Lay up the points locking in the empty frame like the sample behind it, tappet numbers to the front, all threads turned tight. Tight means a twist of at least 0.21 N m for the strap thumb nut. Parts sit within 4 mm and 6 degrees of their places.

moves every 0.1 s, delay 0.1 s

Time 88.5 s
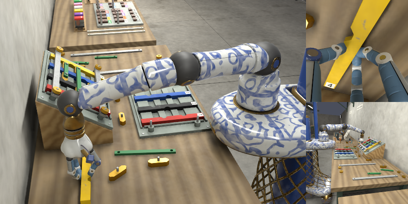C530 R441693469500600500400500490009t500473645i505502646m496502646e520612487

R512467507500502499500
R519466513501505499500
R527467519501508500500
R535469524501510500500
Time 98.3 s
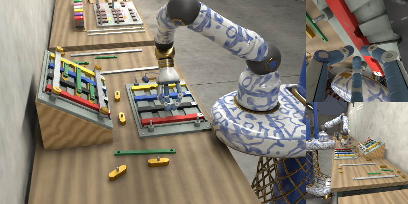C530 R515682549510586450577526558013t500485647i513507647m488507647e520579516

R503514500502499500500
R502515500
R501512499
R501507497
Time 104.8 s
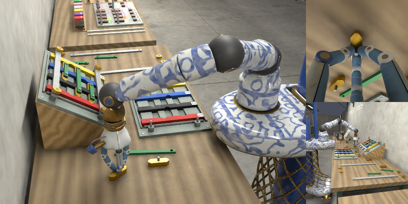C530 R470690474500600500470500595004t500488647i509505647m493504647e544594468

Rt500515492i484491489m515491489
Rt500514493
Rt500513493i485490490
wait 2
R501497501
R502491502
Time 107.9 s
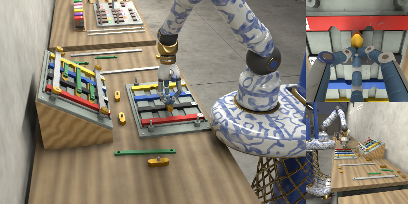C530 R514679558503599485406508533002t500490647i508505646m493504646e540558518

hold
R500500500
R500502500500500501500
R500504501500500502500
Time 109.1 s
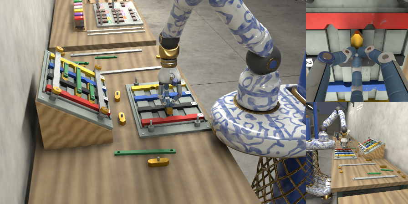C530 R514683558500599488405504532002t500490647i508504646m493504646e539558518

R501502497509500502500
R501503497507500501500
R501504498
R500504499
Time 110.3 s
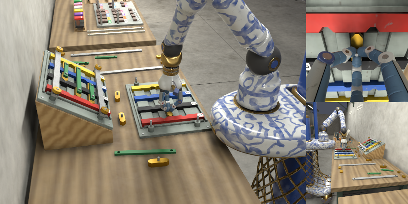C530 R514687558498600500405498532002t500490647i508504646m493504646e539559515

Rt500499500i501500500m499500500
Rt500498500i501500500m499500500
Rt500498500i502500499m498501499
Rt500497500i502501499
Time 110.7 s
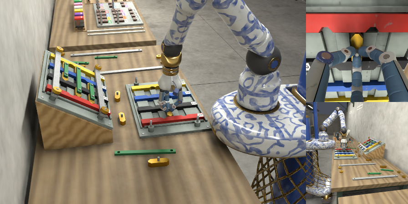C530 R514687558498600500405498532006t500488646i510506647m491505646e539559515

Rt500496501i503501500m497501500
Rt500495501i502501500
hold
Rt500496501
R500499500t500499500
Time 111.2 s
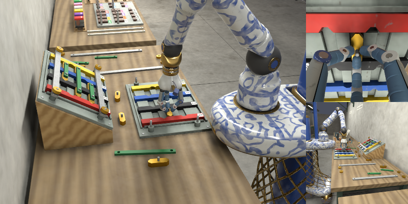C530 R514687558498600500405498532012t500484647i513507646m489506646e539559515

R500497500t500501500
R500495500m499501500
R500494500m499501500
R500493500m499501501
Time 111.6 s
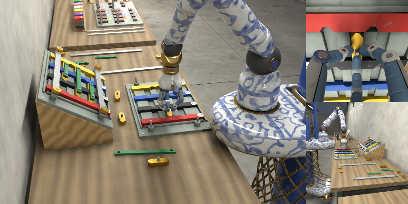C530 R514686558498600500405498532013t500485647i513507646m488506646e541558514

R500493500m499501501
R500494500
hold
hold
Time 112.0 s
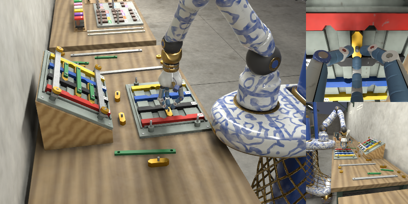C530 R515683557498600500405498532013t500485647i513507646m487507647e542557514

R496496499500499500500t500499500i501501501m499501500e500502495
R490493499500497500500t500497500i503502501m497502500
R477491496500493500500i503502500
R464490495500488499500
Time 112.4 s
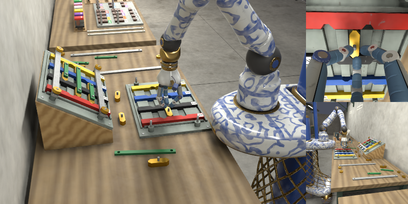C530 R511681557498600500404498529017t500483647i514508647m486508647e542558512

R454493493500485499500
R448497493500484500500e479519494
R446500493500483500500e477522496
R447501493500482500500e476523500
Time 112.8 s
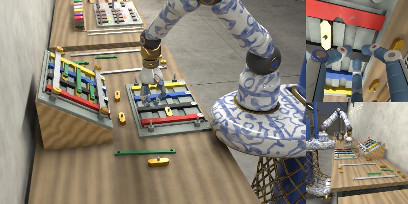C530 R491679554500600500400500507020t500482647i516509646m485509647e534566509

R451504493500484501500
R457508494500486501500
R471509496500491501500
R485507498499495501500
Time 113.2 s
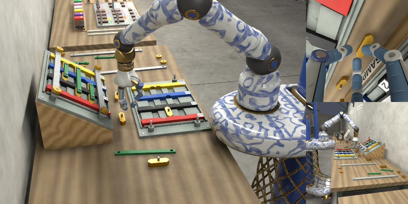C530 R471681552501600500401501485020t500482647i516509646m485509647e525575510

R495504499
hold
hold
hold
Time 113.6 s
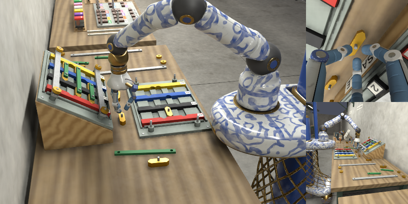C530 R468683551500600500402500482020t500482647i516509646m485509647e524576511

hold
R500505502t500503500i498499500m503498500
R500511503501499500500t500503499i497499499m503498499
R500513502t500507497i492495496m509495496
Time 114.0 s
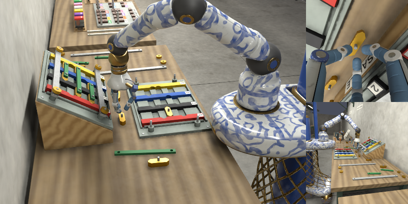C530 R468684552500600500402500482018t500483647i515509646m486508647e523577511

R500513501t500501500i499500500m501499500
R500511500t500504498i496497498m505497497
R500508500t500498502i502501503m497502502
R500505500t500501500i499499500m502499500
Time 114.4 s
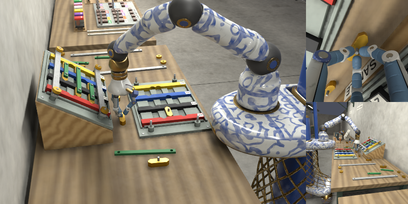C530 R468689552500600500402500481009t500487645i511507645m490506645e521579512

Rt500505498i494497497m506497497
Rt500499501i501501501m498501501
Rm497502502
R500499500t500502499i498499499m503498499
Rt500509495i490494494m511494494
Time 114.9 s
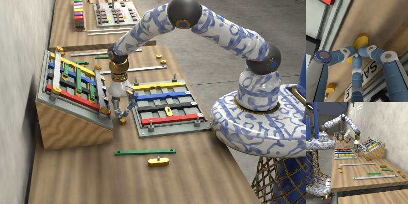C530 R468690552500600500402500481009t500486646i511506646m490506646e521580512

Rt500513493i485491490m515491490
Rt500511495i487493492m512492492
Ri488493493m511493493
hold
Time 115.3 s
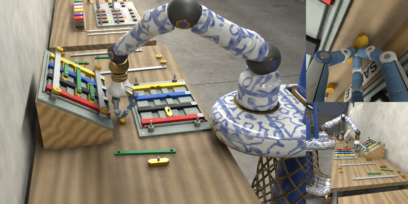C530 R468690552500600500402500481002t500489645i508505644m494504644e521580512

hold
Ri489492493
hold
hold
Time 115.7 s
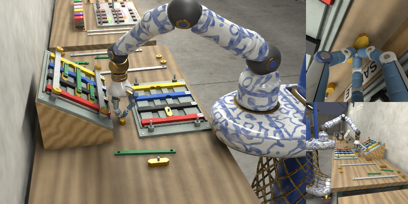C530 R468690552500600500402500481002t500489645i508505644m494504644e521580512

hold
hold
R501495500
R503489501
R509478506501500500500e510487497
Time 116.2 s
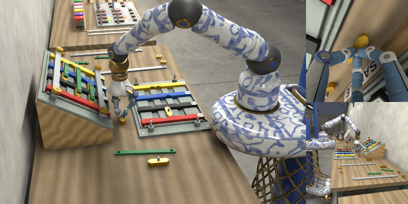C530 R469689552500600500402500481002t500489645i508505644m494504644e521579512

R516469512502500500500e517479496
R526469520504499500500e520475499
R535476526505499500500e521476502
R539489529505499500500e517481504
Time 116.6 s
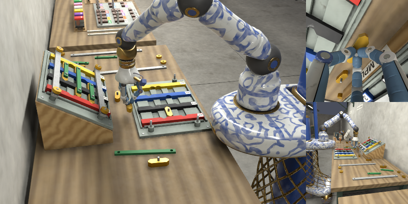C530 R479676560499600505402500480002t500489645i508505644m494504644e530568511

R539500530506500500500
R535506527506500500500
R530507523505499499500
R521506515
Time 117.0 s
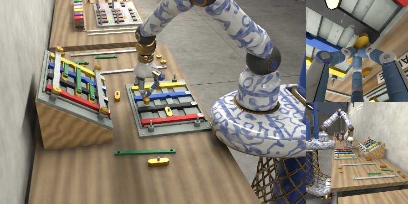C530 R495678572499599513402502479002t500489645i508505644m494504644e534563515

R510503508502500500500
R504501503
hold
R500499500500500499500
